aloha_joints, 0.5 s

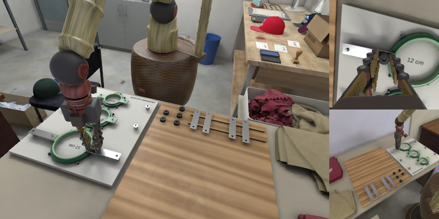R joints -18 31 27 79 0 42 -19, 643 199 61, 0 0 -100, 60 -80 0, 23. Torso joints 214. Base. Camera 832 615 559, -62 -45 -64, -61 79 4
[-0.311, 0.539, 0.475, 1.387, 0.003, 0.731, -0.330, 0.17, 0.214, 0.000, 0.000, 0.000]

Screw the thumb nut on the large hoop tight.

[-0.312, 0.534, 0.481, 1.388, 0.002, 0.729, 0.914, 0.13, 0.214, 0.000, 0.000, 0.000]
